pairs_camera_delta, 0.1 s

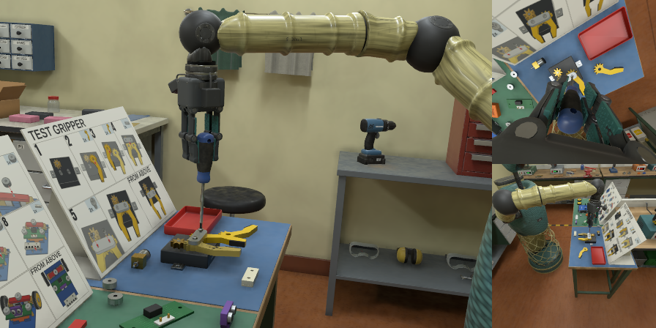R -92 -26 1054, -3 97 23, 83 -10 54, 31. Base. Camera 428, 6 -97 -22

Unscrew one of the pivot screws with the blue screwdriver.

position x=-4 y=+3 z=-4 rotation rx=+1.0 ry=-26.8 rz=-6.1 grip=-31 | base forward=+0 left=+0 turn_left=+0.0
